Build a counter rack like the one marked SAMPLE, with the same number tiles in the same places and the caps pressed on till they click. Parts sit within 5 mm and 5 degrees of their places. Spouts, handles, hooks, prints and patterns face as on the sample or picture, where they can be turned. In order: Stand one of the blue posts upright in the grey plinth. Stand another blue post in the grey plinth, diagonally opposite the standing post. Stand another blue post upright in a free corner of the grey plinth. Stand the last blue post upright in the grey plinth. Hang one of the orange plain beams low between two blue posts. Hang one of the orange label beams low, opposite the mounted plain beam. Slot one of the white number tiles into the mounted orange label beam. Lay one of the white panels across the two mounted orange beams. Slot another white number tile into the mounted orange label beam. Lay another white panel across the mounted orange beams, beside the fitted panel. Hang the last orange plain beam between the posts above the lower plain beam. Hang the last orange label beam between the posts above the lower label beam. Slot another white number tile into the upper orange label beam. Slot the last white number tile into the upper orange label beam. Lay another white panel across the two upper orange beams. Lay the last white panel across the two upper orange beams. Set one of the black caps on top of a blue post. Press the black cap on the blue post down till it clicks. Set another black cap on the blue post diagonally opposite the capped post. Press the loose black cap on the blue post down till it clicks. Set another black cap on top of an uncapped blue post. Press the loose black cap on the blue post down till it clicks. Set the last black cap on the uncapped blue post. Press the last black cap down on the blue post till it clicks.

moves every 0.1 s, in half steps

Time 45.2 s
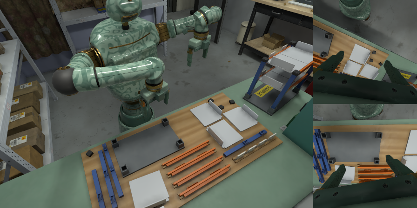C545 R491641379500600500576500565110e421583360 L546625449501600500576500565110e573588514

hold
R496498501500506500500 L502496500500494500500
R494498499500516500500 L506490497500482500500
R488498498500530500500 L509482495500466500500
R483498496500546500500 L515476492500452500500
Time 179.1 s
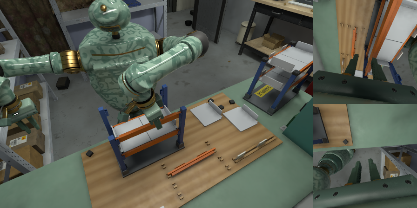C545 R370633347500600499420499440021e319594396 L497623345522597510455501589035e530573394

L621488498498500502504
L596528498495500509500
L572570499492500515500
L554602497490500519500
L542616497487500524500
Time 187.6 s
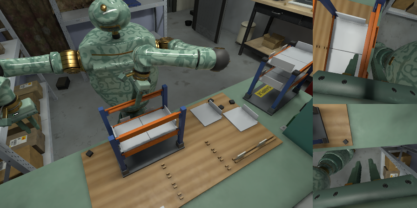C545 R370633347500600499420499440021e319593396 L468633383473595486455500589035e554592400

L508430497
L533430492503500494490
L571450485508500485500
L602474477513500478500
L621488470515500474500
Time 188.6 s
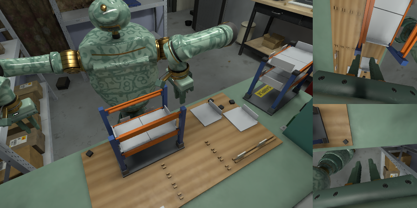C545 R370633347500600499420499440021e319593396 L520620369512599506454500589025e563575418

L635500468516500468500
L629512469513500472500
L617532471509500477500
L603560472506500483500
L589586474
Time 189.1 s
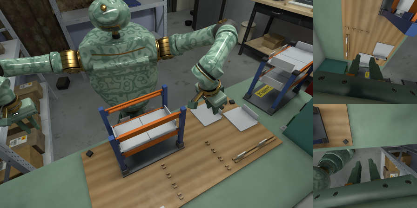C545 R370633347500600499420499440021e319593396 L551629362530594516453500589025e562573420

L582600477
L580606480500500498500
L578606478
L578608478
L576608478
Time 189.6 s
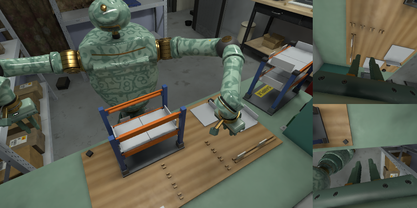C545 R370633347500600499420499440021e319593396 L571656356531594517453499588025e568589417

L576608478
L576606478
L576604478
L564590482
L549568488
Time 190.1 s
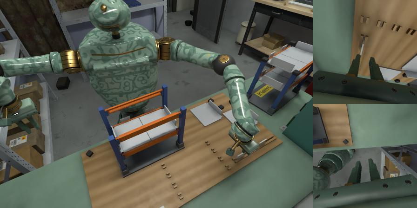C545 R370633347500600499420499440021e319593396 L590681351531594517453499588025e566605411

L529540492
L512518496
hold
hold
hold
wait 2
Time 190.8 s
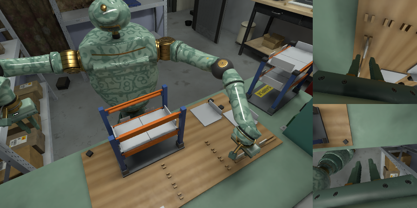C545 R370633347500600499420499440021e319593396 L592685350531594516454500589025e565609409

L500500498
hold
hold
hold
L500518502
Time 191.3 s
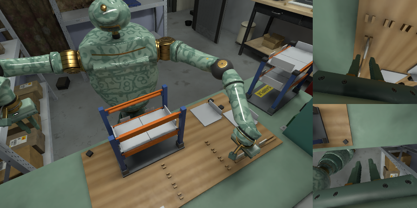C545 R370633347500600499420499440021e319593396 L592685350531594516454500589025e565610409

L501536504
L500540502500500498500
L500532500
L500518500500500500500
L500506502
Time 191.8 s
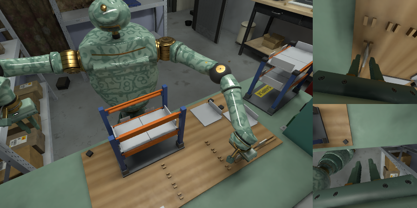C545 R370633347500600499420499440021e319593396 L592694350532593516454500589025e563615407

hold
L500498502500500500475
hold
hold
hold
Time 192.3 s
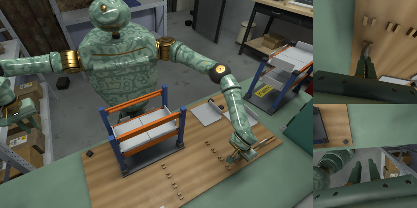C545 R370633347500600499420499440021e319593396 L592694350532593516454500589004e563615407

hold
hold
L500490500
L496480502
L485458508
L470438514
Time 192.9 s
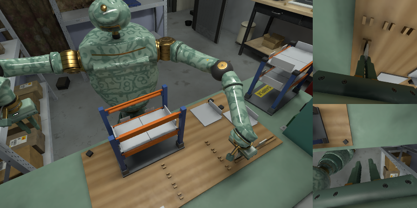C545 R370633347500600499420499440021e319593396 L590688351532593516454501589004e565611409

L445418523
L424410532
L414406535
L412404538
L410406538502500502500
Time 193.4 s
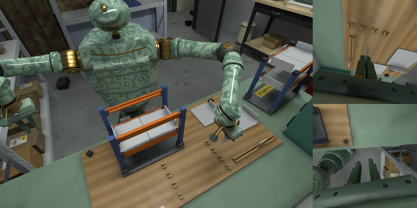C545 R370633347500600499420499440021e319593396 L570664359532594515454501589004e570595418

L408406538
L406410538
L404414541502500500500
L400416541
L398416541
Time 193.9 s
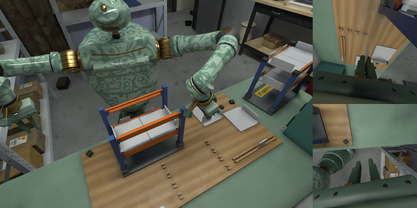C545 R370633347499600499420499440021e319593396 L545641369532594515455501589004e568582421

L397418542
L398420541
L397420544
L397424544
L391442544
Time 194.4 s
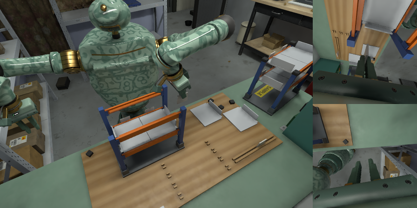C545 R370633347499600499420499440021e319593396 L521622379532594515454501589004e558568418

L385462547
L379482548500502502500e442496445
L377496550
L389506547
L406512538
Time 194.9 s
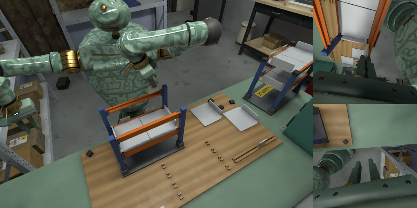C545 R370633347499600499420499440021e319593396 L488618392532594514455502589004e542566405

L441518524
L473518512
L492512503
L498504502
hold
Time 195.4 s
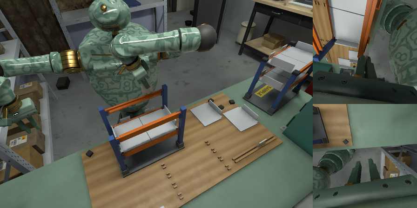C545 R370633347500600499420499440021e319593396 L482621394531594515455501589004e537569399

hold
L500506500
L500512500
L500516500
L500520500500498500500
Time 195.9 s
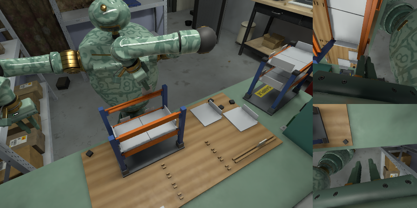C545 R370633347500600499420499440021e319593396 L482624394531594515455501589004e537571398

L500522500
L500520500
L500518500
L500514500
L500508500
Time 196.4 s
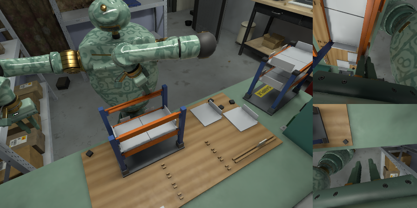C545 R370633347500600499420499440021e319593396 L482629394531594515454500589004e537574396

hold
hold
L500500502500500500517
hold
hold
hold
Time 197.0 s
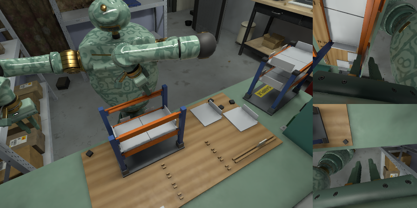C545 R370633347500600499420499440021e319593396 L482629394531594515454500589021e537575396

L502492500
L504478499
L520460497
L545442492
L573432488
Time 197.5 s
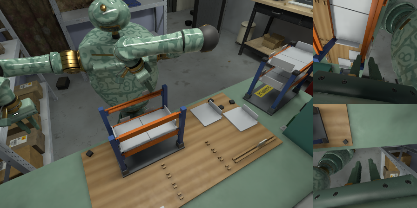C545 R370633347500600499420499440021e319593396 L487621393531594515454501589021e540569402

L597430483
L608432480
L612432479
L612440479
L610456480
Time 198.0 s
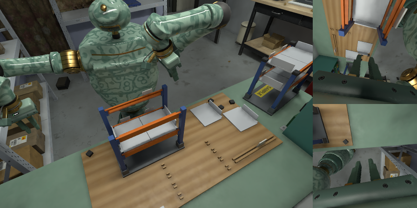C545 R370633347500600499420499440021e319593396 L515604387531594516454500589021e554558425

L608488480499500496504
L606530480
L602564481500500498500
L600582481
L600586481
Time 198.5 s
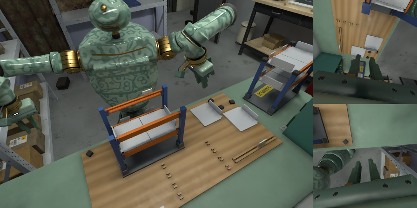C545 R370633347500600499420499440021e319593396 L542612382531594516454500589025e564565434

L599588483
L599588483
L598588481
L600590481
L600588481e527562505
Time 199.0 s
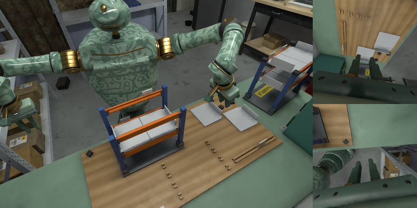C545 R370633347500600499420499440021e319593396 L568636377531594516454500589025e574579437

L599588483e524568499
L599590483e518560496
L599588483e511550491
L600588481498500498500
L600588481
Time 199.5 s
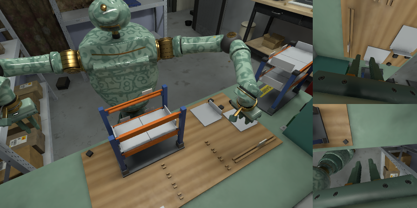C545 R370633347500600499420499440021e319593396 L594659373531594517454500589025e578594435

L601588483
L598586481
L594584482
L581574483
L561556488
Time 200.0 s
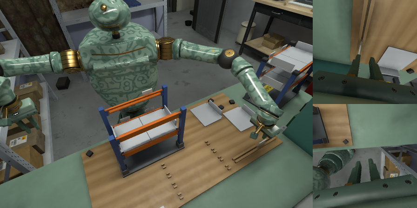C545 R370633347500600499420499440021e319593396 L619680368531594517454499589025e574608423

L537534493
L516514496
hold
L500500500500500498500
hold
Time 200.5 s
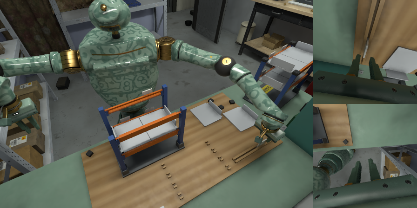C545 R370633347500600499420499440021e319593396 L624685367532593516454500589025e571612418

hold
L498508500
L498518498
L500532498
L500540500
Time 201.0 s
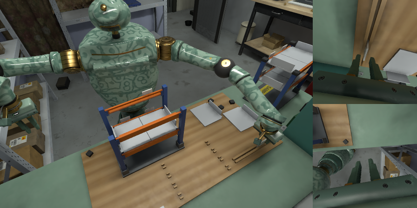C545 R370633347500600499420499440021e319593396 L624689367532593517454500589025e570615417

L500532500
L500518500
L500508500
hold
hold
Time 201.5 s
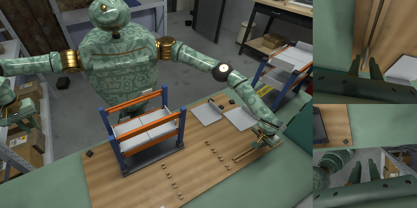C545 R370633347500600499420499440021e319593396 L624694367532593516454500589025e569618415

L500498502498498500475
hold
L500498502500500500500
hold
hold
hold
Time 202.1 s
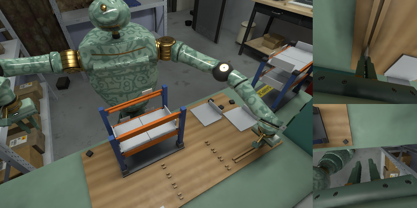C545 R370633347500600499420499440021e319593396 L624694367532593516454501589004e569618416

L500492500
L496480501
L484460502
L466444504
L436430506
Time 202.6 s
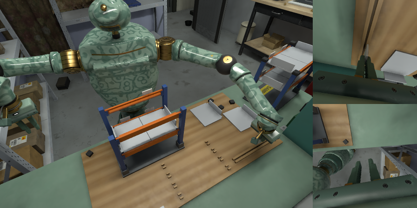C545 R370633347500600499420499440021e319593396 L621686367532593516454501589004e573611420

L410424508
L396422509
L394422510
L394422510
L394420508
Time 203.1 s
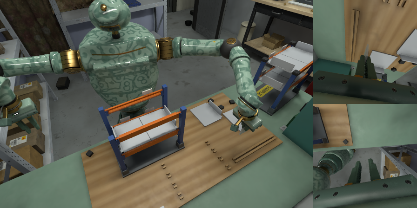C545 R370633347500600499420499440021e319593396 L592664369533593515454502589004e577597431

L392420508
L392420510
L392420510502500502500
L394420508
L392420508
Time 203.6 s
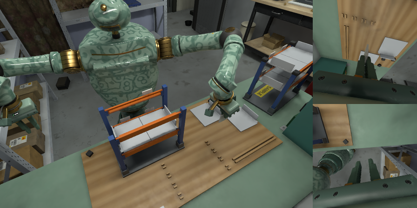C545 R370633347499600499420499440021e319593396 L567645371532593515454502589004e574586431

L392422508
L394422508
L394420508
L392420508
L390422508
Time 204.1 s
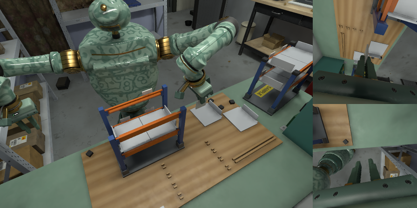C545 R370633347499600499420499440021e319593396 L539625373532593515453502589004e564572423

L390430508500502502500
L386442509
L378466510
L372488509
L370504509
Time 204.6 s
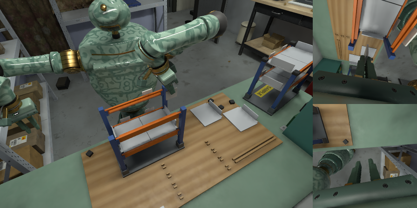C545 R370633347499600499420499440021e319593396 L505613375532594514454502589004e548563412

L366510509
L366512511
L364512512e403520436
L364512510
L370514509
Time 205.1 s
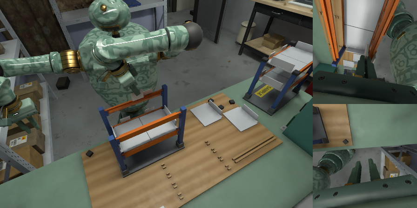C545 R370633347499600499420499440021e319593396 L470616377532594514454502589004e524566396

L384518509
L404522508
L438522506
L470520502
L490512501
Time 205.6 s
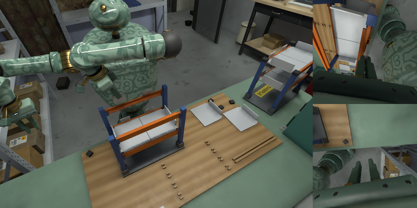C545 R370633347500600499420499440021e319593396 L453621378531594514454502589004e506570391

hold
hold
hold
L500506500502502500500
L500512502
L500518502
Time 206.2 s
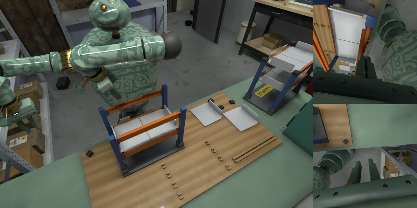C545 R370633347500600499420499440021e319593396 L453623379531594515455501589004e506571390

L500520500
L502520500
L502520500
L500518500
L500516502
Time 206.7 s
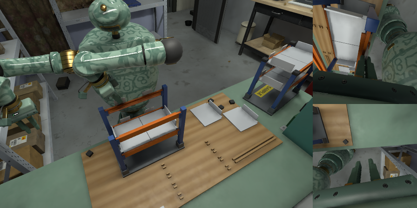C545 R370633347500600499420499440021e319593396 L453628378531594515455501589004e506575388

L500508502
Le499508496
hold
hold
hold
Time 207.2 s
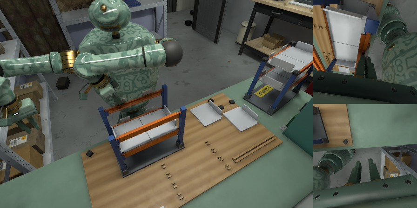C545 R370633347500600499420499440021e319593396 L453629378531594515455501589004e507577388

hold
hold
hold
L500502502500500500517
hold
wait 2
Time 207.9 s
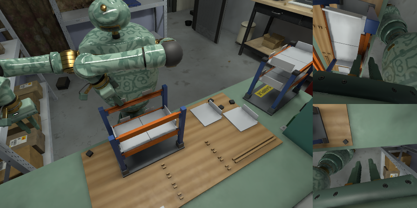C545 R370633347500600499420499440021e319593396 L453630379531594515455501589021e507577387

L500490500
L500476500
L511462507498494502500
L530450516498484502500
L560454526497476504504
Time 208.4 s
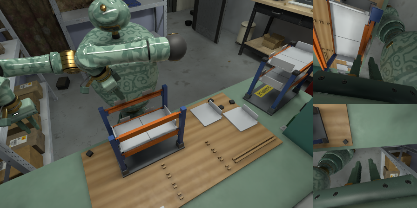C545 R370633347500600499420499440021e319593396 L457621380529594516448501586021e510572390

L592474538497470504500
L615492548497466504500e634526523
L622498553497466506500
L622500553497464504500
L622500553496464502500
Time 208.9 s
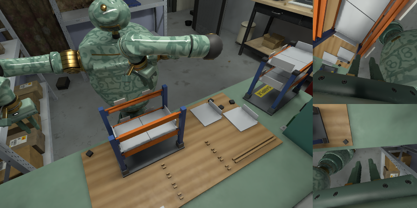C545 R370633347500600499420499440021e319593396 L487619393517597519424501565025e544577399

L622500553496464502500
L624500552494464503500
L626500552494464503500
L624502552494464503500
L617514549494464501500
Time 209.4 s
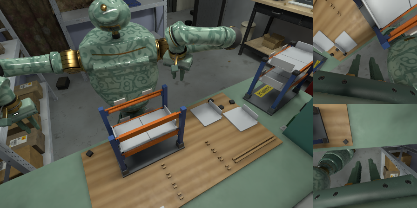C545 R370633347500600499420499440021e319593396 L520619406507598517407500537025e573585430

L605540545494466501500
L594566540492466501500
L587588535492464499500
L581600532494464499500
L579604532494464499500
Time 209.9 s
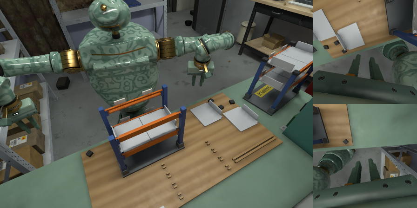C545 R370633347500600499420499440021e319593396 L544640416501599512400500506025e583603464

L579604532492464497500
L581604532492466497500
Re500498500 L581606532492466497500e467544599
L581604532492464497500e462538582
L581604530491464495500e463534569
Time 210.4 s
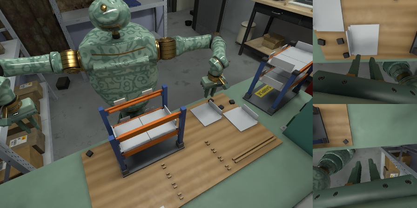C545 R370633347500600499420499440021e319593396 L565667424499600505404500473025e575616491

L581602530493466495500e467532555
L572592529493470495500
L553570523494476497500
L534544514496486497500
L515518506499494496500
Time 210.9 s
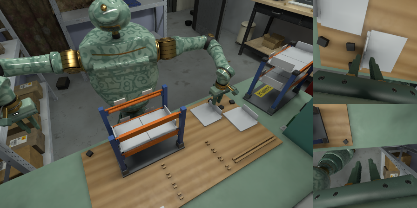C545 R370633347500600499420499440021e319593396 L579686429500600500411500454025e569622501

hold
hold
hold
L502512500
L502526500498498502500
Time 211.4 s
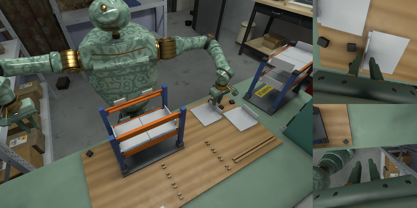C545 R370633347500600499420499440021e319593396 L579688430501600500411501454025e570622501

L502540500
L502548502e505496493
L502540502e507492491
L500524500e507488493
L498510500e503494496
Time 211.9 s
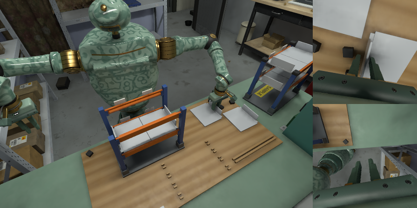C545 R370633347500600499420499440021e319593396 L579697430500600500412500453025e571621499

hold
hold
hold
L500500500500500498475
hold
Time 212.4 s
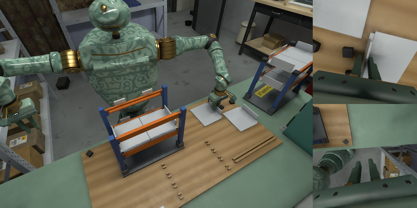C545 R370633347500600499420499440021e319593396 L579697430501600500412500453017e571621499

L500500500500500500500
hold
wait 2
L500492502
L500480500
L493458495
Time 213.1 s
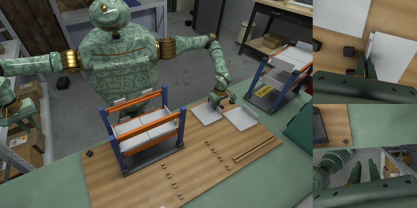C545 R370633347500600499420499440021e319593396 L579695430501600500412501453005e571620499

L482434488
L465410478e505490495
L452396470e512490484
L445390465e520488469
L443390461e528482454
